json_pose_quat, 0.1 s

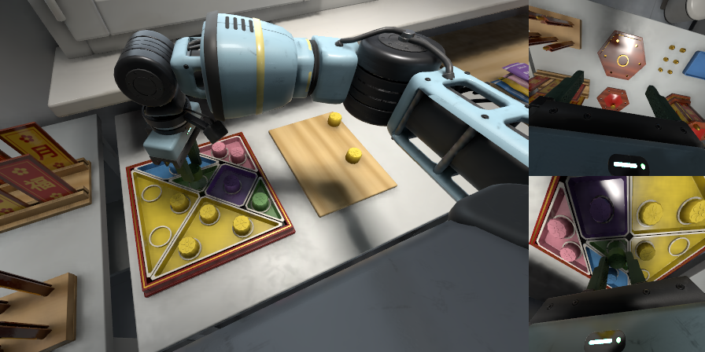R 533 -7 75, -1 0 -100, -82 58 0, 32. L 405 560 308, 0 0 -100, 0 100 0, 110. Base. Head -23 55. Camera 211 -28 456, 53 -22 -82, -39 -92 0
{"right": {"position": [0.533, -0.007, 0.075], "rotation": [0.003, 0.460, -0.888, -0.001], "gripper": 0.032}, "left": {"position": [0.405, 0.560, 0.308], "rotation": [0.000, 0.000, 1.000, 0.000], "gripper": 0.110}, "base": [0.000, 0.000, 0.000], "head": [-0.401, 0.958]}

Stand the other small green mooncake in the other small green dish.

{"right": {"position": [0.533, -0.007, 0.068], "gripper": 0.030}, "left": {"position": [0.405, 0.561, 0.308]}, "head": [-0.399, 0.958]}
